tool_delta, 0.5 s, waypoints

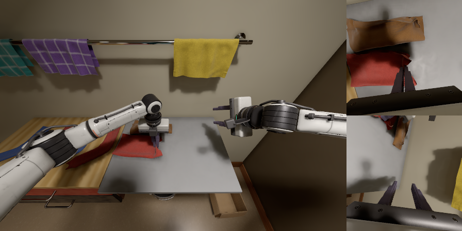R 200 355 393, -20 64 74, -6 -76 64, 50. L -89 514 348, -3 100 0, 100 3 1, 4. Base. Head 0 42. Camera 1303, 0 67 74, 100 0 0

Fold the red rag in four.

R500500500 L502481464497499501496 B500500500
